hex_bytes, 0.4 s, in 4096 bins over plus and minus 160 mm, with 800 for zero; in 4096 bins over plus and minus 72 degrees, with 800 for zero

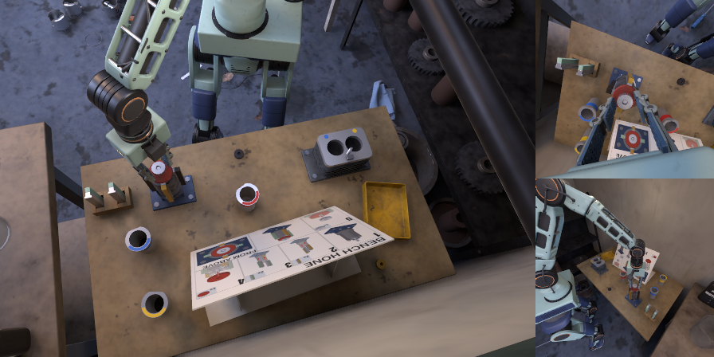R -199 768 306, 0 100 -1, 65 1 76, 41. Base. Camera 1765, 7 94 35, 100 -7 0

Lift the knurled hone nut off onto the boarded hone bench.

8057FC80A80280ACF5B35800800800
